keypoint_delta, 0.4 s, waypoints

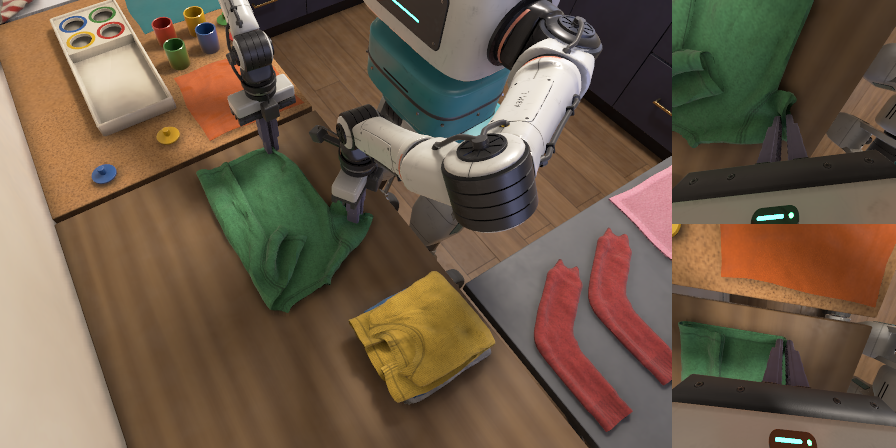R -156 793 689, 0 100 -1, 85 1 53, 6. L 35 793 502, 0 100 0, 42 0 91, 9. Base. Camera 808, -1 86 52, 100 1 0

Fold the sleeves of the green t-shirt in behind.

R497502498496500498503500503 L499502495497499495501499504 B500500500
